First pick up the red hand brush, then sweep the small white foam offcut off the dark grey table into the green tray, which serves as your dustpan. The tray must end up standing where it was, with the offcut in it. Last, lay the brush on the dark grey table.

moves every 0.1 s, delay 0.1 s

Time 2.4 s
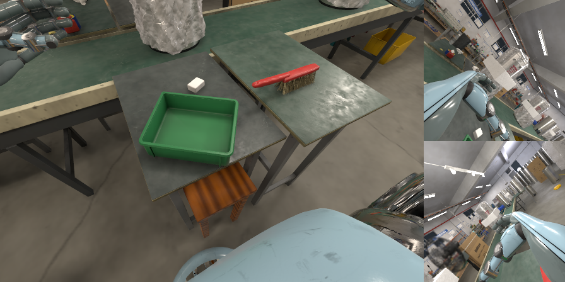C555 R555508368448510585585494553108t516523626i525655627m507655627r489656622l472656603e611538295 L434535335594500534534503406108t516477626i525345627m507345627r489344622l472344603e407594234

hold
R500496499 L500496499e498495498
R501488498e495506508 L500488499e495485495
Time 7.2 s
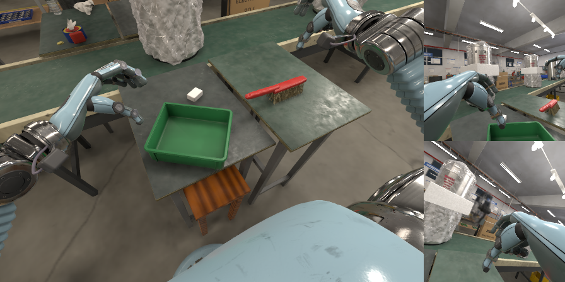C555 R558556380476584548502451587081t516540627i526637627m507638627r491563572l479560563e613571274 L460572328563570533501542409074t516456628i525366628m506366627r489364622l472362606e404595220

R500521503497494484500 L514516494503501512500
R500521503497494484500 L515516494503502512500
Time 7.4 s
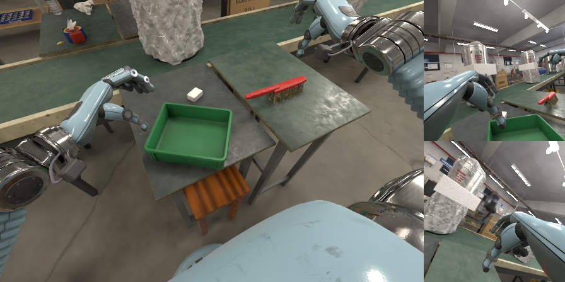C555 R558561381485588545491454588081t516540627i526637627m507638627r491563572l479560563e615567273 L462576327556575534496544410074t516456628i525366628m506366627r489364622l472362606e405596219

R501520503497493484500 L515515494503502512500
R501521503496493484500 L514515494503502511500
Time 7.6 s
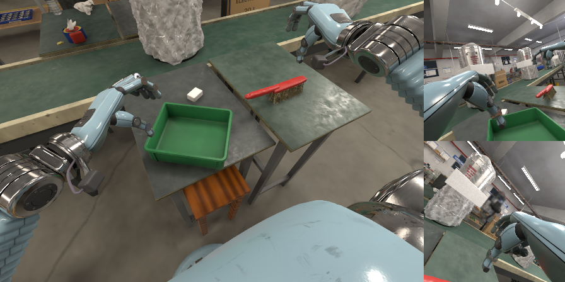C555 R559565381494590542481457588081t516540627i526637627m507638627r491563572l479560563e616563273 L465580326549580535491545411074t516456628i525366628m506366627r489364622l472362606e406598219

R500521503496494484500 L514516494503501511500
R500521503497494484500 L514516494503501512500
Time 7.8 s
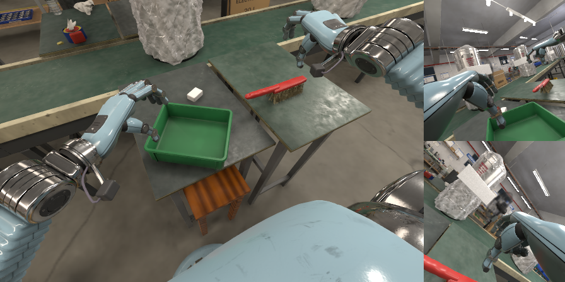C555 R560570382504592540471463588081t516540627i526637627m507638627r491563572l479560563e617559274 L468583324542583537486546412074t516456628i525366628m506366627r489364622l472362606e408599218

R501521503497494485500 L515515494502502512500
R500521503497493485500e502478508 L514515494502502512500
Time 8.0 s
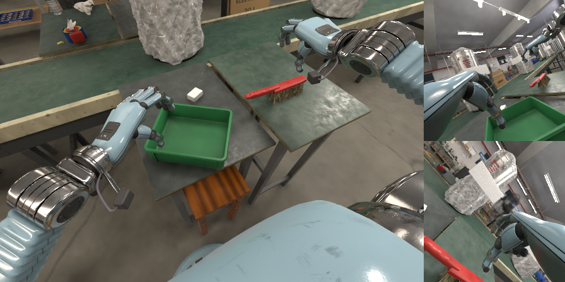C555 R560575383513592538463469588081t516540627i526637627m507638627r491563572l479560563e618555276 L471587323535585539481547414074t516456628i525366628m506366627r489364622l472362606e410601218

R500518503497494487500e500480510 L512514495502501510500
R500512501498496491500 L509510496501501507500
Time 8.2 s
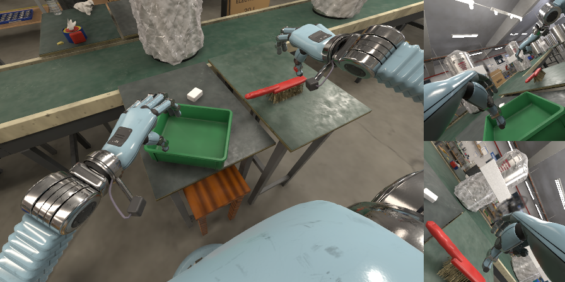C555 R561580383522590537455476586081t516540627i526637627m507638627r491563572l479560563e618550278 L474591322527588540475546415074t516456628i525366628m506366627r489364622l472362606e412602217

R500507501499498495500 L505505498501501504500
L502501499
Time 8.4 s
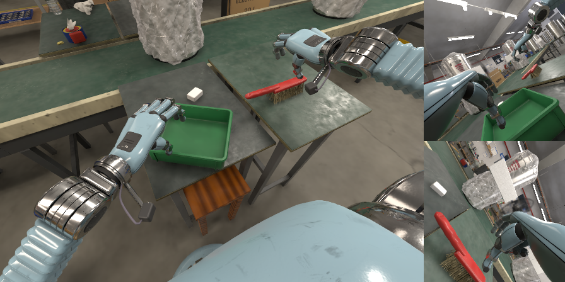C555 R561583384528589536450481585081t516540627i526637627m507638627r491563572l479560563e618547279 L476593321522589540472545415074t516456628i525366628m506366627r489364622l472362606e414603217

R500500500500500499500
hold
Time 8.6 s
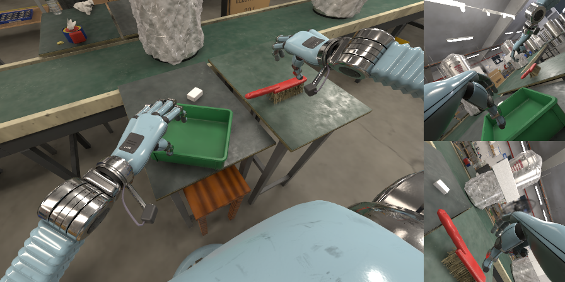C555 R561584384529589536450482585081t516540627i526637627m507638627r491563572l479560563e618547280 L476593321521589541471546416074t516456628i525366628m506366627r489364622l472362606e414603217

hold
hold
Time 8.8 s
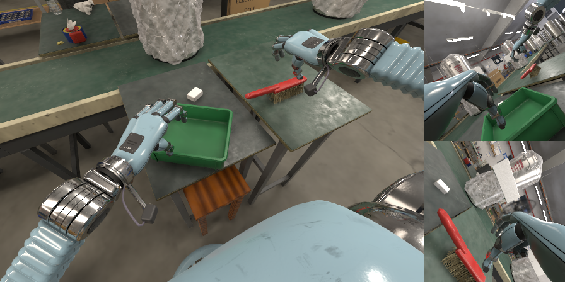C555 R561584384530588536449483585081t516540627i526637627m507638627r491563572l479560563e618547280 L477593321521589541471546416074t516456628i525366628m506366627r489364622l472362606e414603217

R500507502t500503500i500497500m500496500 L500503499t500496500i500503500m500504500r500504500l500504500
R501517506t500505500i500495500m500495500 L501508499t500495500i500504500m500505500r500505500l500505500
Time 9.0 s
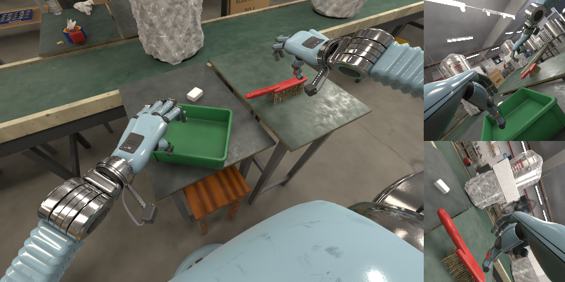C555 R561584384530588536449483584080t516540627i526637627m507637627r491563572l479560563e618547280 L477593321521589541471546416073t516456628i525366628m506366627r489365622l473363606e414603217

R503527510t500505500i500495500m500495500 L503514499t500495500i500505500m500505500r500505500l500505500
R503534512500500501500t500505500i500495500m500495500 L504519499t500495500i500505500m500505500r500505500l500505500
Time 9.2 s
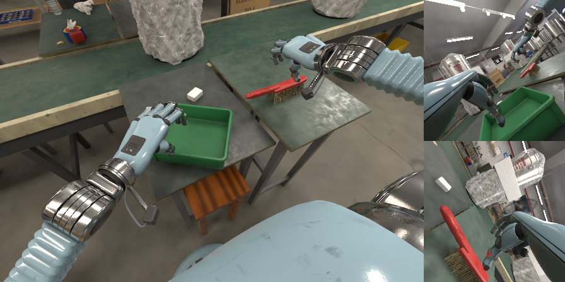C555 R562589386530588536449483585073t517544628i526634627m507634627r491563572l479560563e617548281 L477596321521589541471546416066t516452628i525369628m506370627r489369622l473367606e414604216

R502535510t500505500i500495500m500495500 L504522499t500495500i500505500m500505500r500505500l500505500
R501532506t499505500i500495500m500495500 L504523498t500495500i500505500m500505500r500505500l500505500
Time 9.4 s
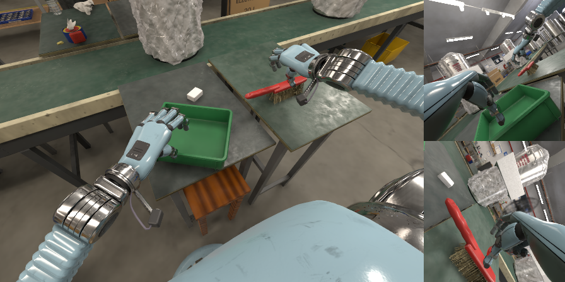C555 R562597389529589535450483585066t517548628i526631627m507631627r491563572l479560563e616553282 L478600321521589541471546416060t516449628i525372628m506373627r489372622l473370606e416605214

R501527503t499505500i500495500m500495500 L502521498t500495500i500505500m500505500r500505500l500505500
R500522501t500505500i500495500m500495500 L502520498t500495500i500505500m500505500r500505500l500505500
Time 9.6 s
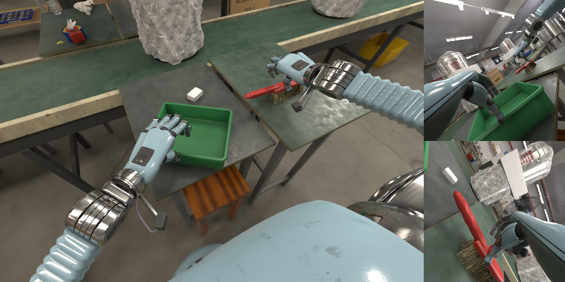C555 R562604390529589536450483585060t516551628i526627627m507627627r491563572l479560563e615558283 L479606320521589541471546416054t516446628i525376628m506376627r489375622l473373606e418606211

R499516499t500505500i500495500m500495500 L501519499t500496500i500505500m500505500r500505500l500505500
R500509499t500505500i500495500m500495500 L501517500t500496499i500505500m500505500r500505500l500505500
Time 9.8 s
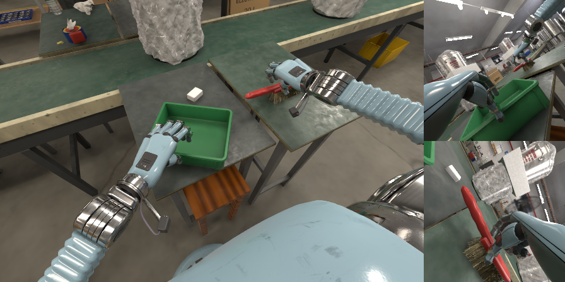C555 R562608390529589536450483585054t516554628i526624627m507624627r491563572l479560563e613562282 L479610320521589541471546416047t516443628i525379628m506379627r489378622l473377606e419607209

R500504499t500504500i500495500m500495500 L500516500t500496499i500505500m500505500r500505500l500505500
Rt500504499i500495500m500495500 L500515499t500496499i500505500m500505500r500505500l500505500
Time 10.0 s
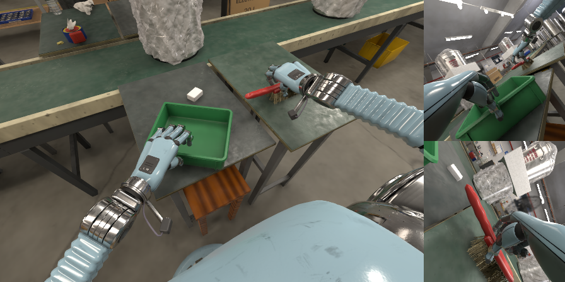C555 R563610390529589536450482585048t516557628i526621627m507621627r491563572l479560563e613564282 L479614320521589541471546416042t516441627i525382628m506382627r489381622l473380606e420607207

Rt500504499i500495500m500495500 L500515499t500495499i500505500m500505500r500505500l500505500
Rt500504499i500495500m500495500 L500515500t500495499i500505500m500505500r500505500l500505500
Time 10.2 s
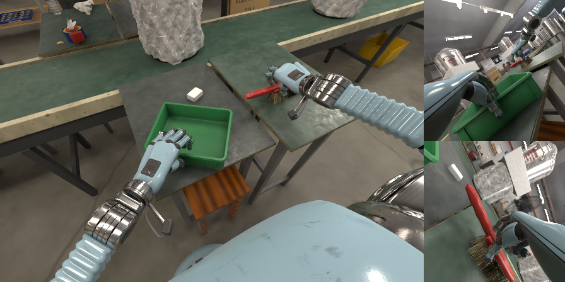C555 R562610390529589536450482585042t516559627i526618627m507618627r491563572l479560563e613565282 L479617320521589541471546416035t517437627i525385628m506385627r489384622l472383606e421608206

Rt500501500i500495500m500499500 L500515500t500495500i500505500m500505500r500505500l500505500
Rt500503500i500498500m500498500r500500499 L500514500t500495501i500505500m500505500r500505500l500505500
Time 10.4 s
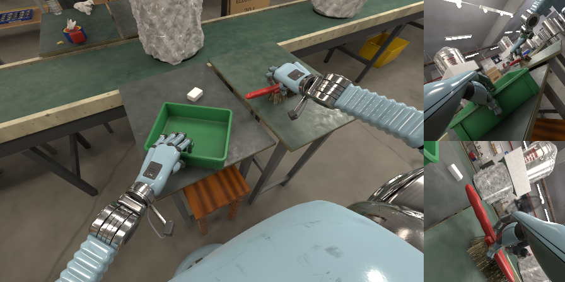C555 R562610390529589536450482585038t516562627i526616627m507616627r491563572l479560563e613565282 L479621320521589541471546416028t517433626i525388628m506388627r489388622l472386606e422608205

Rt500508500i499496500m500495499r500500496l501500497 L500510500t500496500i500505500m500505500r500505500l500505500
R500500500t501515499i499492499m500491498l501500496 L500506500t500495500i500505500m500505500r500505500l500505500
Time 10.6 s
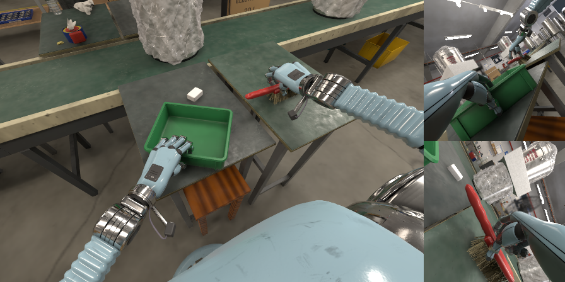C555 R562610390529589536450482585037t516562627i526615628m507616627r491563571l479560562e613565282 L479624320521589541471546416022t517430627i525391628m506392627r489391622l472390606e422608204

Rt501514498i499491499m500491498r500500496 Li500505500m500505500r500505500l500505500
Rt501516496i499486497m500486497r500500496l501500496 Li500505500m500505500r500505500l500505500
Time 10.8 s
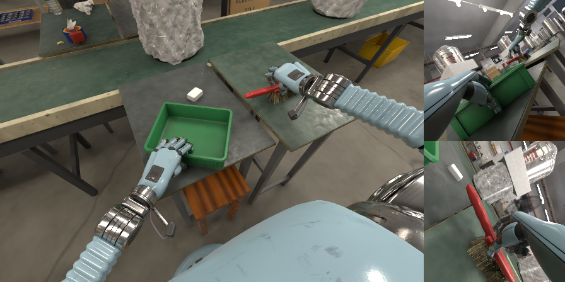C555 R562610390529589536450482585033t516566628i526615628m507615627r491563568l479560560e613565282 L479625320521589541471546416016t517427627i525395628m506395627r489394622l472393606e423608204

Rr500500496 Li500505500m500505500r500505500l500505500
R500499500r499500496l501500497 Lt499497499i500505500m500505500r500505500l500505500
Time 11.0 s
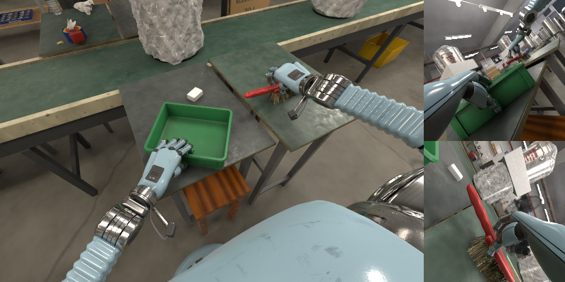C555 R562610390529589536450482585032t516566627i526615628m507615628r491562566l479561557e613565282 L479625320521589541471546416011t517425627i525398628m506398627r489397622l472396606e423608204

R500497500r499500496l501500497 Lt499499500i500505500m500505500r500505500l500505500
R500494500 Li500505500m500505500r500505500l500505500
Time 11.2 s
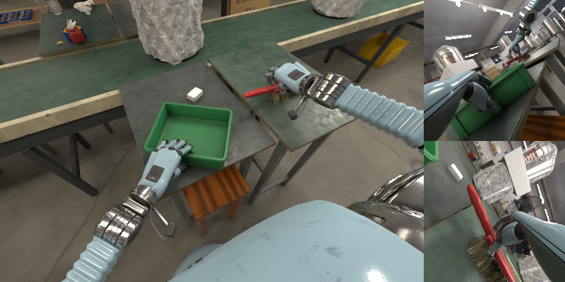C555 R563610390529589536450482585032t516567627i526615628m507615628r491562564l479561556e613565282 L479625320521589541471546416007t516425627i525401628m506401627r489400622l472399606e423609204

R499489500r500500497l500500497 Li500505500m500505500r500505500
R499486499 Lt500494498i499502499m500500499r500504500l500503500
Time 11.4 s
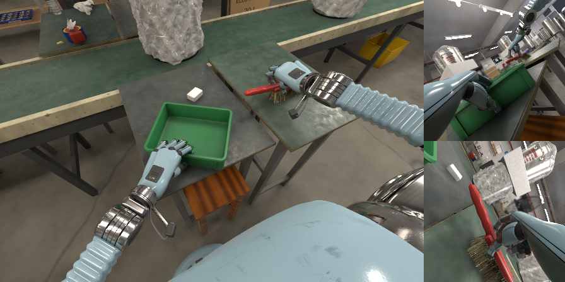C555 R563609390529589536450482585032t516567627i526615628m507615628r491562562l479561554e613564282 L479625320521589541471546416005t516425627i525403628m506405627r489404622l472403606e423609204

R499483500500499500500m499486496r499501498l500501498 Lt501488495i499505497m500500499
R499483502500498500500 Lt501484493i498508496m500501498
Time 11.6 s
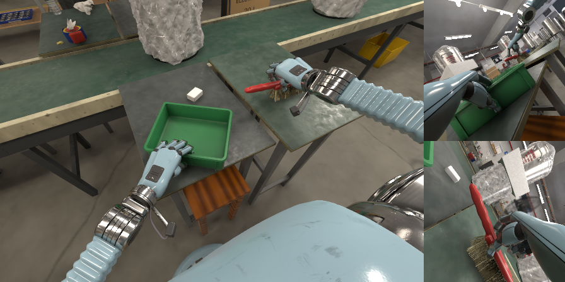C555 R562605390529589536450482585032t516567627i526615628m507615628r491562560l479561552e614562282 L479625320521589541471546416003t516424627i525403628m506405627r489406622l472404606e423609204

R498486504500495499500r499502498l500501498
R498487505500492499500 L500498499t501488496m500502499l501501500
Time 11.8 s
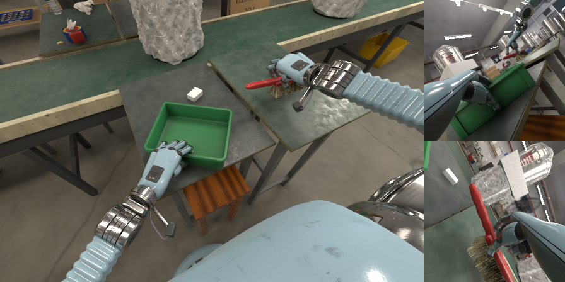C555 R562602390528589536447483583032t516567627i526615628m507615628r490562559l478562552e615558283 L479625320521589541471545416000t516421624i524403627m506405626r489407622l472404606e423608204

R497488506500491500500 L500495499502501500500i499509497
R497489506500491500500 L499491499504500499500
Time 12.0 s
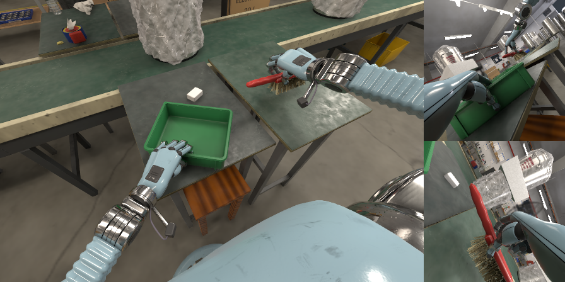C555 R561599392526589538442483579032t516567627i526615628m507615628r490563558l478562551e615552285 L479625320521589541471546416000t516420624i524403627m506405626r489407622l472404606e423609204

R497489506500492500500 L499484498507500499500
R498489505500493500500 L499477497510500499500
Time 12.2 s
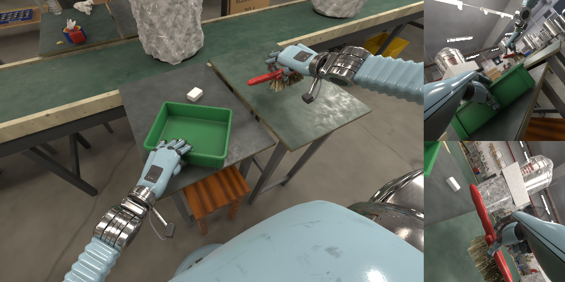C555 R561597394523589540436483575032t516567627i526615628m507615628r490563558l478562551e615545287 L479622320522587544472549417000t517420624i525403627m506405626r489407622l472403607e423608203

R498491504501495500500 L496473496509500498500
R498494502501496500500 L493473495507500498500
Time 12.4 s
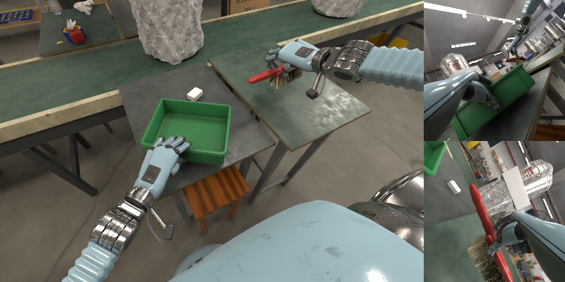C555 R560595395521589541433483572032t516567627i526615628m507615628r490563558l478562551e614538289 L479617320522584550472555421000t517420624i525402628m506405626r489407622l472403607e423608202

L493480496
L495487497
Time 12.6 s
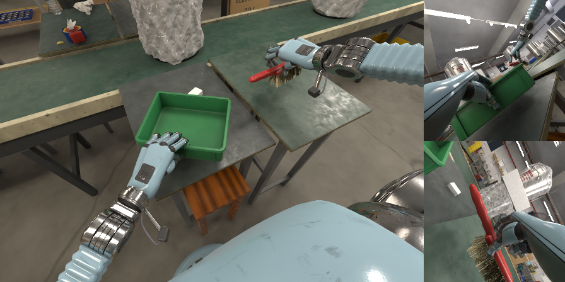C555 R560594395520589542431482570032t516567627i526615628m507615628r490563558l478562551e614535290 L477611319523581553472558423000t517420624i525402628m506405626r489407622l472403607e422607200

L497493498
R500498500
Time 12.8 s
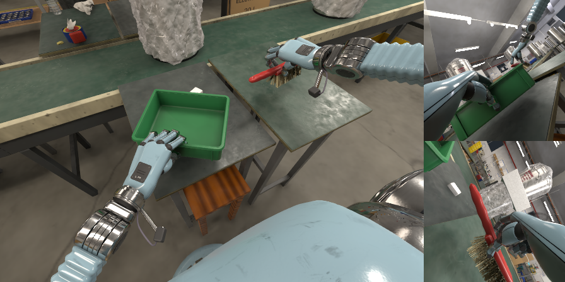C555 R560595395520589542431482570032t516567627i526615628m507615628r490563558l478562551e614535290 L476609318523581553472558423000t517420624i525402628m506405626r489407622l472403607e420607200

hold
L500499499502500500500
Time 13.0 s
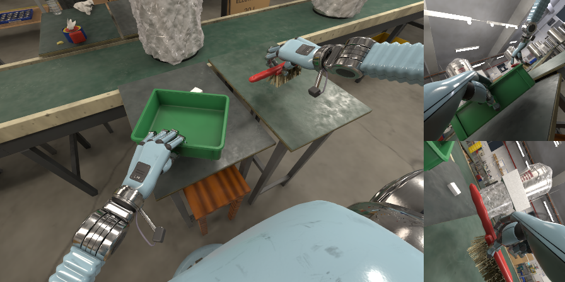C555 R560594395520589542431482570032t516567627i526615628m507615628r490563558l478562551e614535290 L476609318523582553472558423000t517420624i525402628m506405626r489407622l472403607e420606200

hold
hold
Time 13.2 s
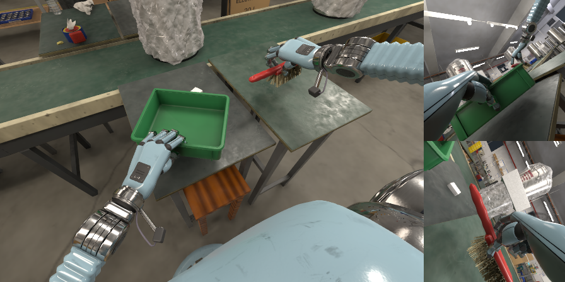C555 R560594395520589542431482570032t516567627i526615628m507615628r490563558l478562551e614534290 L476609318523581554472558424000t517420624i525402628m506405626r489407622l472403607e420606200

hold
Lt500490497i498510496
R497499499500499500500 L496499500501499500500
R493500499500496500500 L489499502501498500500
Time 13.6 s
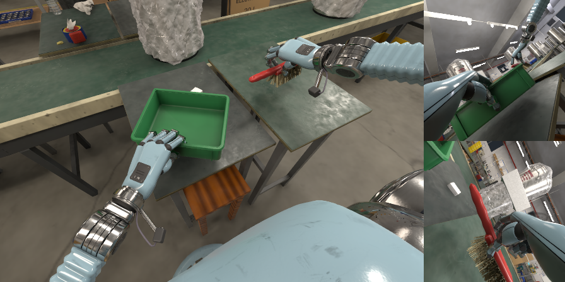C555 R560594395520589542431482570032t516567627i526615628m507615628r490563558l478562551e614535290 L476609318523581554472558424000t517421624i525402628m506405626r489407622l472403607e420606200

R486500499501492500500 L478500504501496500500
R478501499501488501500 L465501507501493499500
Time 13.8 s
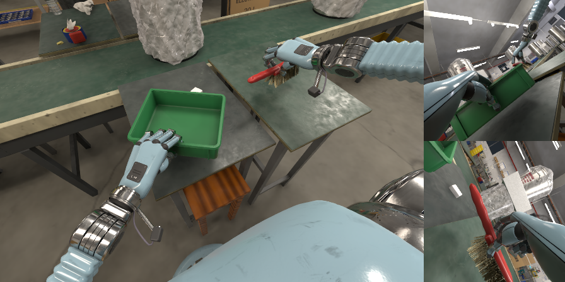C555 R557595395518589543428482567032t516567627i526615628m507615628r490563558l478562551e613533292 L472609319522581554474558423000t517421624i524402628m506405626r489407622l472403607e420606199

R474501499501486501500 L460502508501491499500
R475500499501487500500 L461502508501491500500
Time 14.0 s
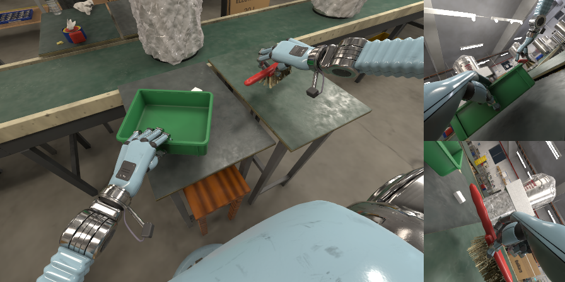C555 R552595395513588545421481559032t516567627i526615628m507615628r490563558l478562551e611530295 L464610321519581555479559422000t517421624i524402628m506405626r489407622l472403607e418605198

R477500499501487500500 L462502508501492500500
R476500499501485501500e491503515 L459501509501491500500
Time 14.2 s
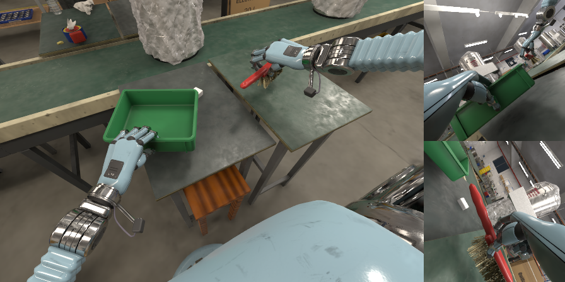C555 R546596395508588547416481551032t516567627i526615628m507615628r490563558l478562551e608526299 L455610323516581556484558420000t517421624i524402628m506405626r489407622l472403607e418605197

R472501499501484501500 L455501510501490500500
R470503498501483501500 L453502510501489500500
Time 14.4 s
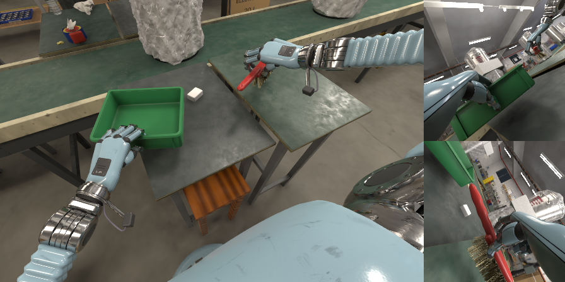C555 R540596395502588548411480540032t516567627i526615628m507615628r490563558l478562551e606527302 L445611325512581557490558420000t517421624i524402628m506405626r489407622l472404607e417604197

R469501499501483501500 L452503510501489500500
R470501500501484500500 L452502510501490500500
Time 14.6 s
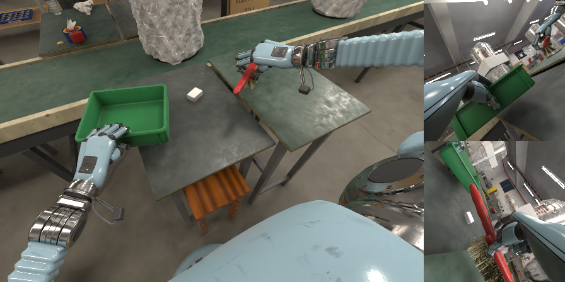C555 R533597395494587548406479528032t516567627i526615628m507615628r490563558l478562551e603530306 L434612327507581558497558419000t517421624i524402628m506405626r489407622l472404607e416604197

R470501500501484501500 L453501510501490501500
R470501500501483501500 L453501510501489501500
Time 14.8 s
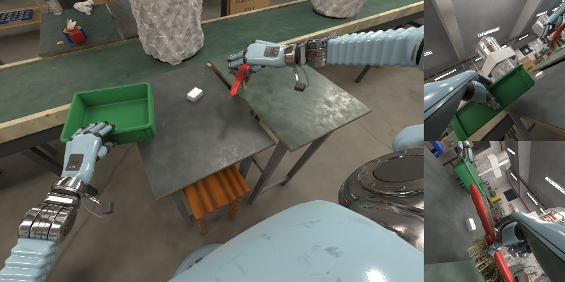C555 R526598395488587548404479515032t516567627i526615628m507615628r490563558l478562551e600533310 L423612330503581558503558419000t517421624i524402628m506405626r489407622l472403607e416603198

R470502500502483501500 L453502510501489500500
R469506500502485501500 L453503511501489500500
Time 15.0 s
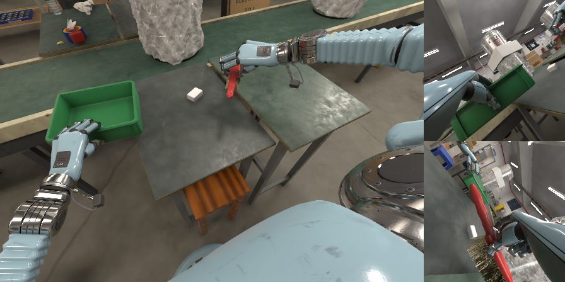C555 R519598395481587546403478502032t516567627i526615628m507615628r490563558l478562551e596537315 L412613332498581558509558419000t517421624i524402628m506405626r489407622l472404607e415603200

R468512499501487501500 L454504511501489501500
R471517500501491501500 L462515509501491501500
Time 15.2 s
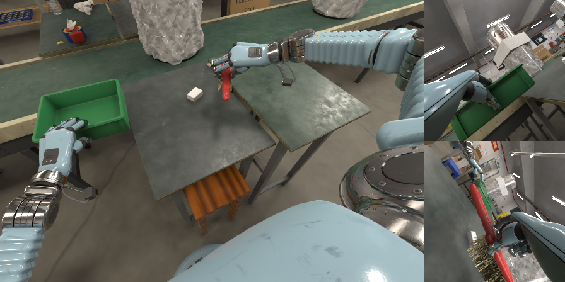C555 R512600395475586544403477490032t516567627i526615628m507615628r490563558l478562551e591541319 L402614335494581558516558420000t517421624i524402628m506405626r489407622l472404607e415604203

R477521500501495500500 L473527508501493501500
R485517499 L488537505
